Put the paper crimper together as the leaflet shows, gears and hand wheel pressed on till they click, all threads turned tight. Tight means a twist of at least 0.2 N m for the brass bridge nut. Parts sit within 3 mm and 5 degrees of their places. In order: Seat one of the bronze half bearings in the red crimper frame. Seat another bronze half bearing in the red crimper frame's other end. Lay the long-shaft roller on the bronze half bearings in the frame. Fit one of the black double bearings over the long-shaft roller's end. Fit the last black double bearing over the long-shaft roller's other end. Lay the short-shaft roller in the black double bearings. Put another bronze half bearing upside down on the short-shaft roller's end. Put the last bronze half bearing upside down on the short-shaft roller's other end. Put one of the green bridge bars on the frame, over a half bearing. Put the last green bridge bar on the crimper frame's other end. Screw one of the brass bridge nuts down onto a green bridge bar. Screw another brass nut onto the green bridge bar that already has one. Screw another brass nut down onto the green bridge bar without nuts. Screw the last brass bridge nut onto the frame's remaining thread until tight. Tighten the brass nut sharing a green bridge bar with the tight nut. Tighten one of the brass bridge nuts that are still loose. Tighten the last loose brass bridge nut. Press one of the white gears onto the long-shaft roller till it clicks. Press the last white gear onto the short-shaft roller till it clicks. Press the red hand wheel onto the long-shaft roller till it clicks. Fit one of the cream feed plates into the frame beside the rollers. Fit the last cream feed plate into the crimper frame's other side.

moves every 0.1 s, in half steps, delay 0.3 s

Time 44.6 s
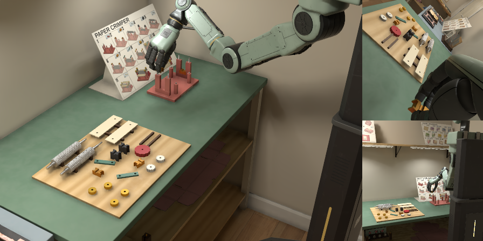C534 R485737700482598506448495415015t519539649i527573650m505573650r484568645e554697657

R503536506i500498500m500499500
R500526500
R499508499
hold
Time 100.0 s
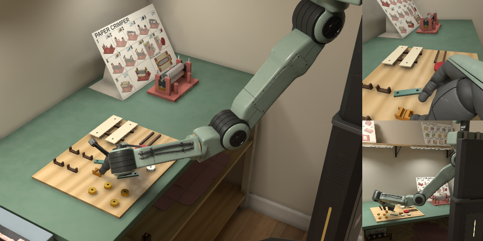C534 R445763569447579531550499586014t519533648i521579650m508552589r487549580e539714559

Rt500504500i500497500
Ri500497500
Rt499503500i500497500
Ri500497500
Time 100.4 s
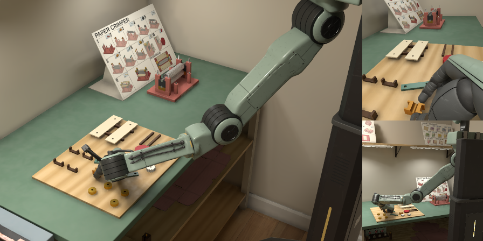C534 R441770571447579531550500586009t520537648i521576650m508552589r487549580e536711559

Rt500504499i501496499r500500499
Rt500510497i501491497m500500497r500500496
Rt501515496i502487496m500500496
Rt500509498i501493498r500500496
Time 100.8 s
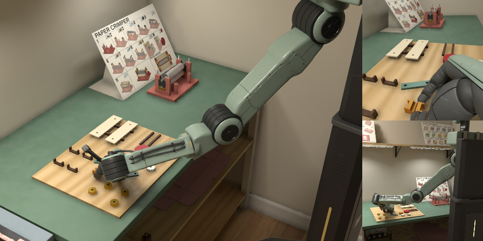C534 R441770570447579531550500587006t520538649i521574650m508552589r487549580e536711559

R501488501499498499500t500511497i501491497m500500496r500500497
R501460504497496497500t501512496i502489496m500500496r500500497
R500448508496488490500t501507498i501494498m500500496r500500497
R502462520492476477500t501505499i501495499m500500496r500501497
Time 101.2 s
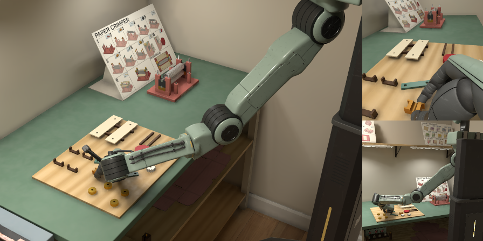C534 R441770570447579531550500587004t520539648i521572649m508552586r487549576e536711559

R502480528486466469500t501507498i501493498m500500496r500501497
R504488533487460463500t501509497i501491497r500501497
R502490531489458460500t502511497i502489497m500500497r500501497
R502490531492456457500t502513496i502488496m500501497
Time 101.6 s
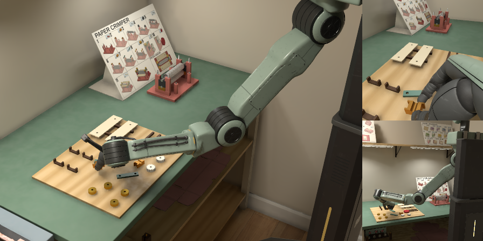C534 R442761573454587519538500593004t519539648i521573650m508553580r487549571e541717565

R501490530497456456500r500501498
R501492530501456455500t502513496i502487496r500501499
R502494528504456455500
R501496527508456456500
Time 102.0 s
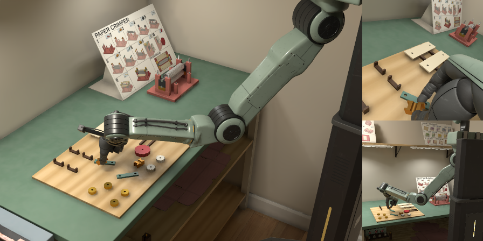C534 R444760579480598501506500600004t520540648i522573649m508553576r487551568e539717571

R502502526512456458500
R502504523516454459500
R504508521519454459500
R504510521522456462500
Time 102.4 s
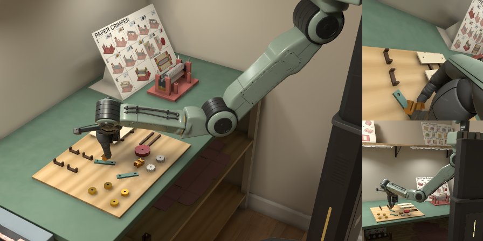C534 R445759586514599504472500596004t520540648i522572650m508554576r487551567e533712573

R505512520526456464500
R507512519529456467500
R508514517530456468500
R511514517530460474500
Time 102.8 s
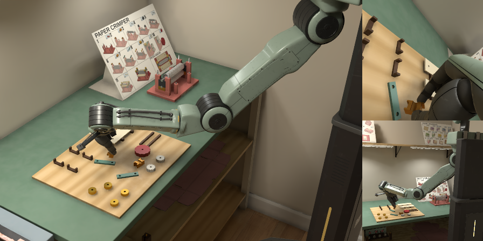C534 R447760591536590524444500583004t520540648i522572650m508554576r487551567e530710572

R510514516527466479500
R507520510519476488500
R506526506511488495500
R503518503504496499500
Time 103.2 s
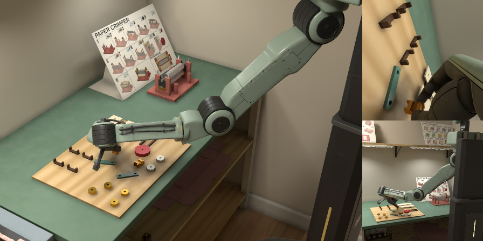C534 R449763597543568559419500558004t520540648i522572650m508554576r487551567e535714570

R500506500500498500500
hold
hold
R499500501499500501500t502509498i501491498
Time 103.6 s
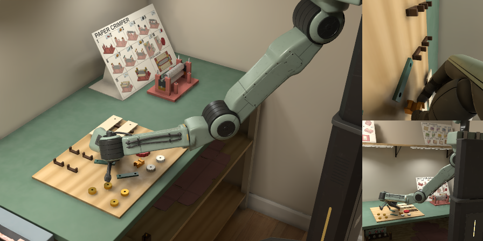C534 R450766598540562568414500551004t520540648i522572650m508554576r487551567e536715570

R500500503494500503500t501503499i500497499
R503500503490500504500t500499500i500501500
R503500503487500507500
R503498506477500514500i500501500
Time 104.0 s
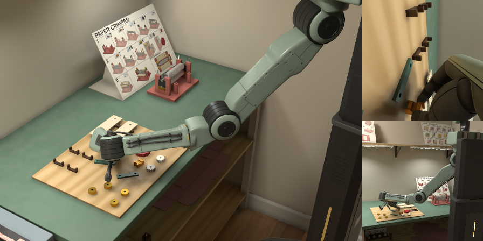C534 R450766598539563567414500551004t519540648i522573650m508554576r487551567e537716570

R504496510469500519500t500499500i500501500
R505494511461500523500t501497500i500503500
R507494513454500527500i500503500
R508496514450500529500
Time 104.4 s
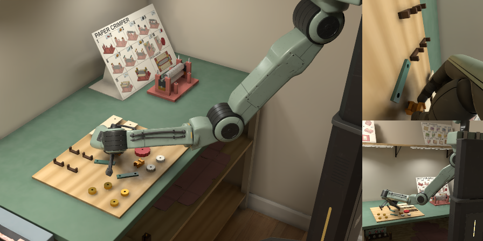C534 R450766599534575557414500550007t519538648i522574650m508554576r487551567e543721575

R508498514446500530500t500499500m500500502r500499502
R510498516444502532500t499498500i499501500m500499507r500498506
R510498516444502532500i499502500r500499506
R510500516444500534500m500500507r500499507
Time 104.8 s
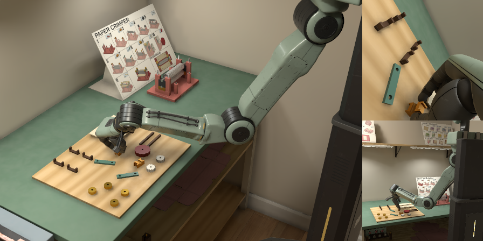C534 R451766600516595527413500550011t520535648i522577650m508554576r487551567e555730584

R508504514446500533500m500500503r500499506
R508506514447500532500m500500503r500499505
R508506514450500529500m499500503r500499503
R507506513457500525500t500502500i500498500m499500505r500500502
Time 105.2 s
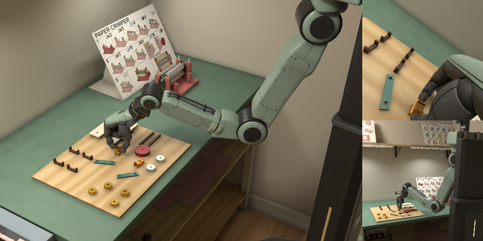C534 R452766601491598485413500550013t519534648i521579650m508553584r487549575e569735592

R504506510466502519500t500503500i500496500
R503504506477502514500
R501504501490500507500t500503500i500496500
Ri500496500
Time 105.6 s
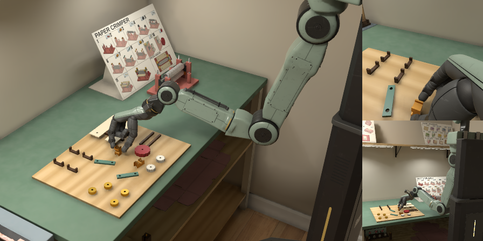C534 R452766603473584453413500550012t519534648i521579650m508552588r487548579e578738595

R500500500t500503500i500496500
hold
Ri501496499
Rt501508498i501491497m500500497r500500497
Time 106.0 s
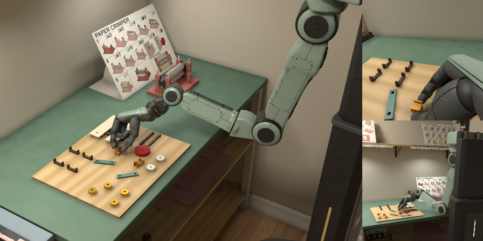C534 R452766603469579447413500550007t519537648i521574650m508552589r487549580e579738596

Rt501514496i502486495m500500496r500500496
hold
R501486501t502514496i502487496m500500496r500500497
R503462506501498499500m500500496r500500497
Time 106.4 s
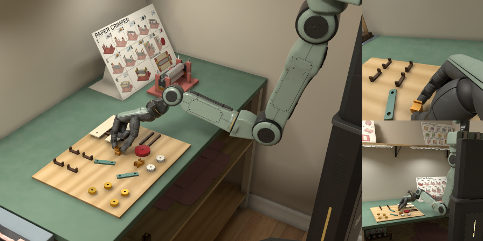C534 R453766603469579447413500550005t519538648i521572650m508553588r487549578e579738596

R508442523507492496500r500500497
R517434553514482492500m500500496r500501497
R528436578523474489500r500501497
R535438594529468486500m500500496r500501497
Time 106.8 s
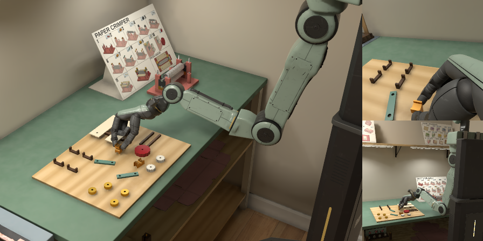C534 R453761604470580448413500549004t519539648i521571650m508553583r487549574e577737597

R538442597531466486500
R539444598531466489500m500500497r500501497
R541448600533466491500
R542456601535464494500m500501498r500501498
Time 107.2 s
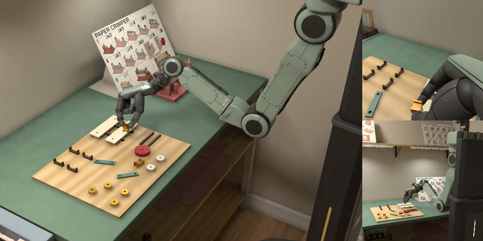C534 R459749619484589457406499534004t519539648i521571650m508553580r487550571e570734604

R545466604537464495500
R546476605537464498500
R548484607537462501500
R549494606537462503500
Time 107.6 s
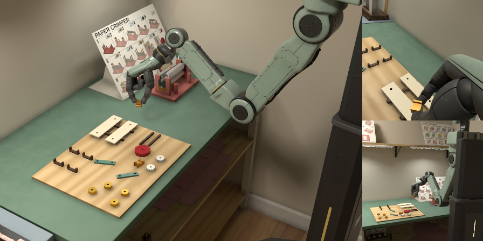C534 R468739642497598478400499508004t519539648i521571650m508553577r487551568e561729615

R549498608537464506500
R550500607535464508500
R552500606535464511500
R552502606535464513500
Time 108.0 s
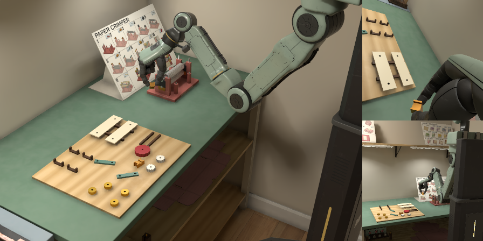C534 R480735669497600509403500476005t519539648i521571650m508554576r487551567e563725628

R552502608535464516500
R552504608532464519500
R553504610531464520500
R553502607529466522500
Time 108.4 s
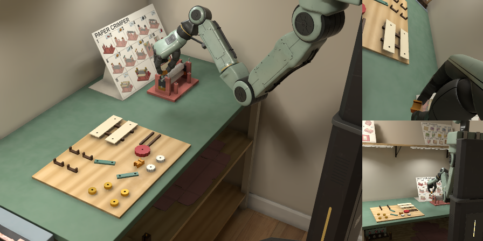C534 R489735691485594530411500453005t519539648i521571650m508554576r487551567e568724634

R549502600525468523500
R544506591521472522500
R540506584519474520500
R536512571517476517500
